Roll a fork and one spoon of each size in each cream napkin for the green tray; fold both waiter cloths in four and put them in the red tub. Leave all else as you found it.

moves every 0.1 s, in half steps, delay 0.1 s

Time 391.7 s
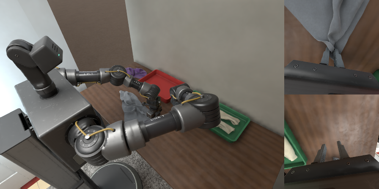C543 R537702387500600500427501432036e545602334 L504729420500600500573500569015e452630433

hold
hold
hold
hold
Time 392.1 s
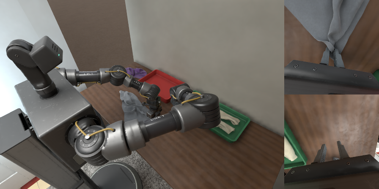C543 R537702387500600500427501432036e545602334 L504729420500600500573500569015e452630433

hold
hold
hold
hold
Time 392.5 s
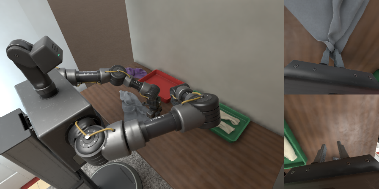C543 R537702387500600500427501432036e545602334 L504729420500600500573500569015e452630433

hold
hold
hold
hold
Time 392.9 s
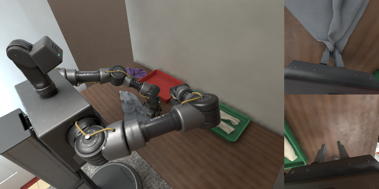C543 R537702387500600500427501432036e545602334 L504729420500600500573500569015e452630433

hold
hold
hold
L500500500500500500509
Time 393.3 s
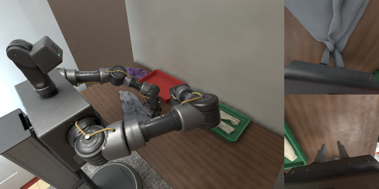C543 R537702387500600500427501432036e545602334 L504729420500600500573500569015e452630433

L500498498
L500498498500500500516
L500494498
L500492500
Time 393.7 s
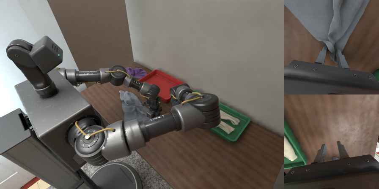C543 R537702387500600500427501432036e545602334 L504729420500600500573500569032e452630433

L498480500
L498470500500500500505
L496456502
L492452505
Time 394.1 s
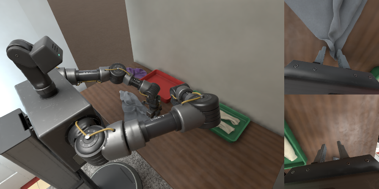C543 R537702387500600500427500432036e545602334 L504725420500600500573500569037e452627435

R492500505 L479448514500498500500
R487502511 L463448521500494500500
R477504520 L446446534500490500500
R474504524e490500531 L435446541498488502500e458458585
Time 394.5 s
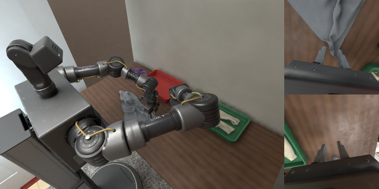C543 R536702388500600500427501432036e545602335 L500716423501600501571499570037e450621443

R470506526 L429444547498488502500e452454586
R470506526 L427444548500488502500e450446578
R470506526 L425444546500488500500
R470506526 L425446544500486502500e445444568
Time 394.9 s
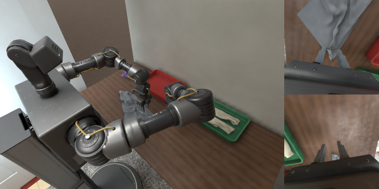C543 R531703392500600500427500432036e543603341 L488706430500600500566499575037e441612459

R466506531 L425450544498488502500e441450565
R461510537 L423456546498488502500e437456563
R455512543 L421466546498490502500e432464561
R450516550 L421472546500490502500e437456549
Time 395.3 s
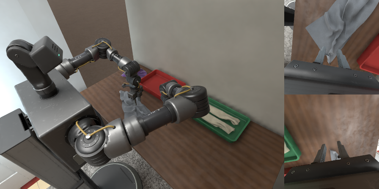C543 R524705399500600500427500432036e541604348 L473696439500600500559500581037e430603472

R448518552 L421474546500492502500e435456545
R448516550 L421472544500492500500e427460546
R455512543 L433476537500492500500
R464510533 L448484530500494500500
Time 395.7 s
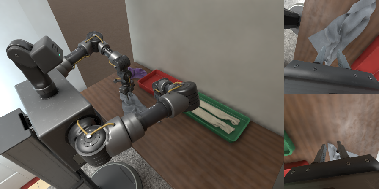C543 R516708407500600500427500432036e535607358 L460692447500600500555500583037e417595481

R481506519 L471490516500496502500
R494504506500500502500 L488496507
hold
hold
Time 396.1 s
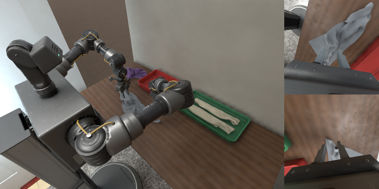C543 R511709412500600500427500432036e532609363 L453689451500600500553500585037e410593485

hold
R498500502500496498497 L498504496500498500500
R498500504500490498500 L497508492500496500497
R496502506500480500500 L497512484500492500500
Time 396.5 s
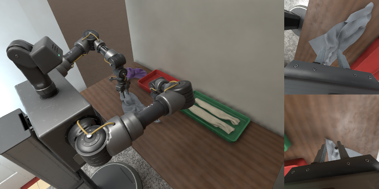C543 R511710412500600500428500431035e532610363 L453690451500600500552500585037e411593485

R496502506500470500500 L497516480500488500500
R497504508500466500500 L494518476500484500500
R495504510500464500500 L492520477500484500500
R495504510500462500500 L492522475500484500500
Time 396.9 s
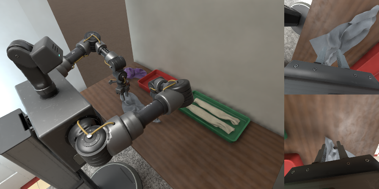C543 R511710413500600500440500420033e531609365 L452692448500600500546500589034e412596484

R493504511500462500500 L494522474500484500500
R495504510500462500500e489490517 L494522472498482500500
R495506510500462500497e487490517 L494522474498482500500
R495504510500462500500 L492522475500482500500
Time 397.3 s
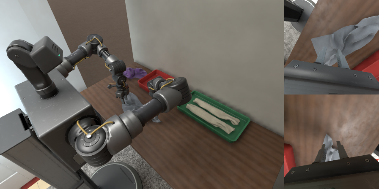C543 R510711415500600500461500408033e529608367 L451696443500600500536500593034e415600483

R493504511500462500500 L492522475500484500497
R495502510500464500500 L494522474500484500500
R497504508500462500500 L494522474500484500500
R495506510500462500500 L494522474500482500500
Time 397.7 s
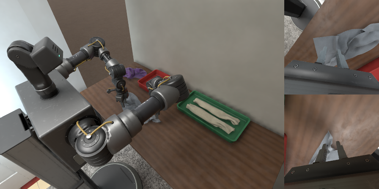C543 R509712417500600500487500401030e527607370 L450701438500600500524500597031e418604482

R495504510502462500500 L492522475500482500500
R495506510500464500500 L492522475500484500500
R495506510500464500500 L492524475500484500500
R493510511500464500500 L494528474500484500500
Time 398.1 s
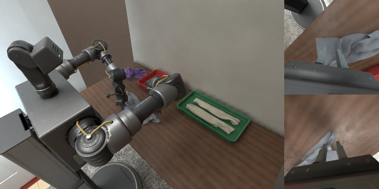C543 R508713419500600500512500401030e525607372 L448705433500600500513500599031e421608480

R495512510500464500500 L494534478500484498500
R495518512500466500500 L494538478500484500500
R493520515500468500500 L494542478500484500500e513534487
R493522515500470500500e489522511 L494542478500486500500e513534485
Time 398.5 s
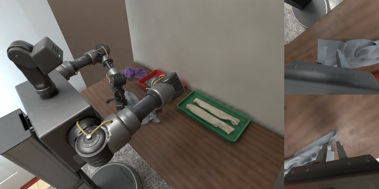C543 R507715421500600500532500405030e522607375 L447711429500600500504500600031e423615478

R495518510500472500500 L493540481500488500500e509534487
R495516508502478500500 L495532484500490500500e505530492
R496510506502484500500 L497520490500492500500
L498510496
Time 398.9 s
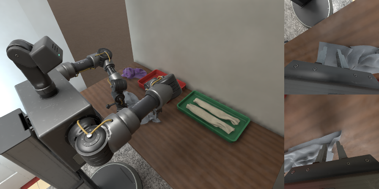C543 R506719423500600500550500413030e520611377 L446719425499600500495500600031e425621475

hold
hold
hold
R504504498500498500500 L504506496
R508510493 L505512490
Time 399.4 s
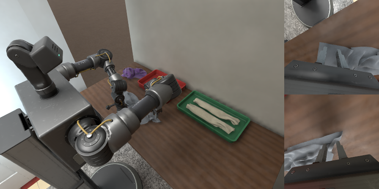C543 R505719424500600500552500414030e520611377 L446720425500600500494500600031e425622475

R513518489498496500500 L509520483500498498500
R515520487498496500500e509524489 L511524481
R515522487e511526485 L511526481
R513522487500496500500e511526487 L509524483
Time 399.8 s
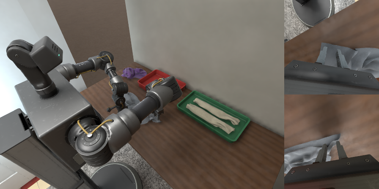C543 R508722422500600500554500416030e521613376 L447723423500600500493500600031e427625473

R509522491e505522492 L505522490
R504522496 L502520496
R500522500 L500520500
R500522502 L498518500
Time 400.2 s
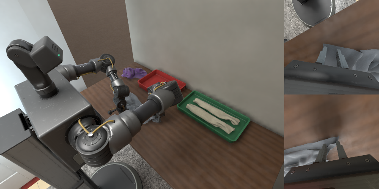C543 R509727420500600500555500417030e522618374 L448728420500600500493500600031e428629470

R500520500 L500516500
R500514500 L500512500
R500510500
R500504500
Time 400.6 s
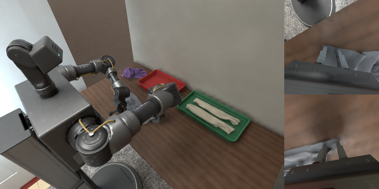C543 R509730420500600499555500417030e521621375 L449731421500600500493500600031e428632470

hold
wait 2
L500502500
R500502500 L500504500
R500504500
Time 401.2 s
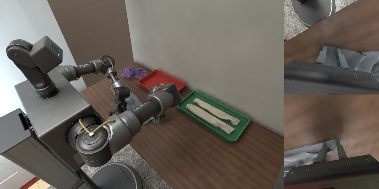C543 R510730421500600500555500417030e521621375 L448731421501600500493500600031e428632470

R498506500 L500504500
R500506500 L500504500
R500506500 L500506500
L500506500
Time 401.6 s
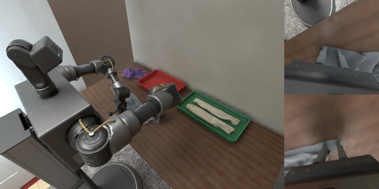C543 R509731421500600500555500416030e521622375 L448732421500600500493500600031e428633470

L500508500
R500504500500500500494 L500506500500500500494
hold
R500506500 L500504500
hold
